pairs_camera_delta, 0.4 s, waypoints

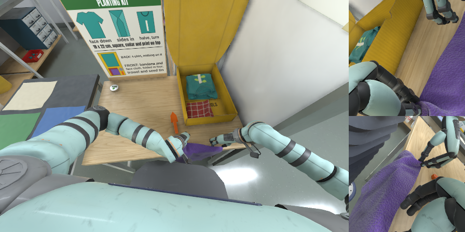R 221 147 602, 1 51 86, -99 -12 8, 36, tips 13 15 104, 17 64 106, 3 64 105. L 49 138 608, 1 51 86, -49 75 -44, 0, tips 13 -31 105, 18 -43 106, 4 -42 105. Base. Head 7 55. Camera 1411, -1 -51 -86

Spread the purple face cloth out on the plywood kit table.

R: position x=-2 y=+3 z=+1 rotation rx=-0.1 ry=-0.8 rz=-1.4 thumb thumb_x=+0 thumb_y=+0 thumb_z=+0 index index_x=+0 index_y=+0 index_z=+0 middle middle_x=+0 middle_y=+0 middle_z=+0 | L: position x=+0 y=+0 z=+0 thumb thumb_x=+1 thumb_y=-13 thumb_z=-4 index index_x=-1 index_y=+8 index_z=-3 middle middle_x=+0 middle_y=+3 middle_z=-1 | base forward=+0 left=+0 turn_left=+0.0
